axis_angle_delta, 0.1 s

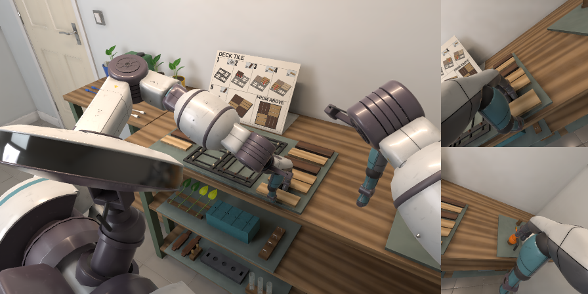R 645 -264 276, 0 0 -100, 97 -26 0, 119, tips 21 -14 152, 30 130 154, 6 130 155. L 696 40 36, 0 1 -100, -99 -16 0, 50, tips 22 -22 153, 30 -93 155, 5 -93 154. Base. Camera 56 -382 753, 56 59 -57, 70 -72 -6

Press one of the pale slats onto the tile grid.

right position: 0.0 0.0 0.0; thumb: 0.0 0.0 0.0; index: 0.0 0.0 0.0; middle: 0.0 0.0 0.0
left position: 0.1 0.0 0.0; rotation: -0.60 -0.79 0.13 0.1; gripper: 5.1; thumb: 0.0 0.0 0.0; middle: 0.0 0.0 0.0
base: 0.0 0.0 0.0
